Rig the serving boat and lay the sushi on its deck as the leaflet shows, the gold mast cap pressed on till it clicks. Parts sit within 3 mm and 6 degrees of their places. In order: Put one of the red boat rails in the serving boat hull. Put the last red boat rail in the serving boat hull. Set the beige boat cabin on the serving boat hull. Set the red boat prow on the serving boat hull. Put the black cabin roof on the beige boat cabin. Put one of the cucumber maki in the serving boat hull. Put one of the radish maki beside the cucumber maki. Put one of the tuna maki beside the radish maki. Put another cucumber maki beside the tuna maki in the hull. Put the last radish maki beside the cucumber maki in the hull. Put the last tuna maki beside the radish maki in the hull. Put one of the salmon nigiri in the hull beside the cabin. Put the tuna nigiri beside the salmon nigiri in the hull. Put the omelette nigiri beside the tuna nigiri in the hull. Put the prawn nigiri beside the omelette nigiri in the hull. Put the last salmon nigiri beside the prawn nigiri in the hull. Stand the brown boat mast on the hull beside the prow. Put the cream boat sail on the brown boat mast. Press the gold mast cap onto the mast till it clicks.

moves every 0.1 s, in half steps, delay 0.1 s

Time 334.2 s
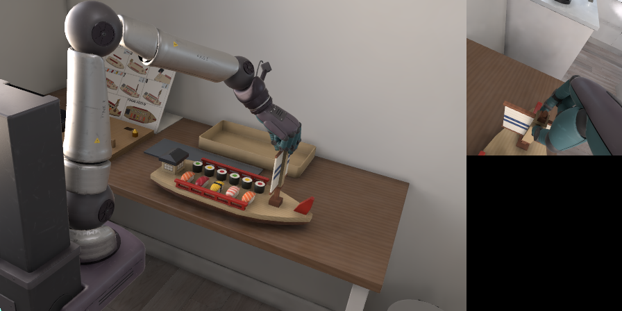C526 R550620512515595527590498457011t515528624i515564626m507545563r490543556l479540553e446544460

Rt500494500m499499506r500499503l500500503
Rt500497500i500504500r500498507l500500503
Rm500500506l500500503
Rm500500506r500500504
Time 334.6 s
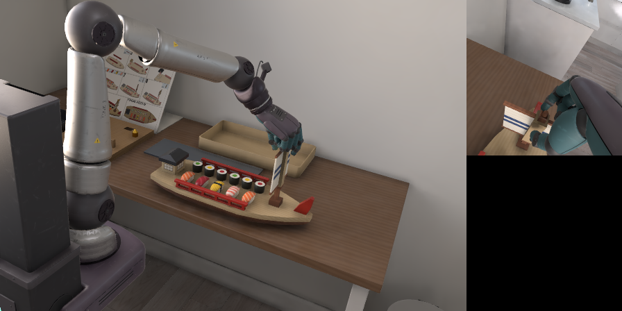C526 R550620512515595527590498457021t515522624i515572626m506544568r490541561l478540556e446544460

Rr500500502
Rr500500502l501500502
hold
Rm500500501
hold
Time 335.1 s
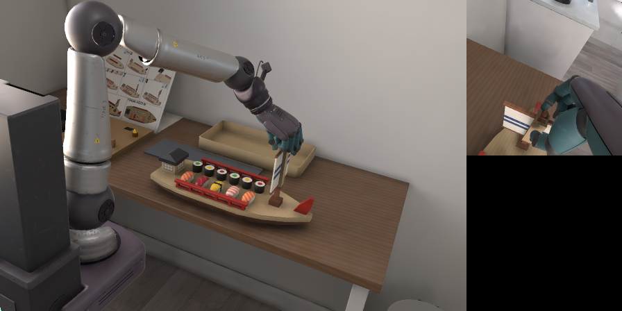C526 R550620512515595527590498457021t515522624i515571626m506544574r490541565l479539559e446544460

hold
R500484498
R500468498
R500452498
R498444500
R492434506
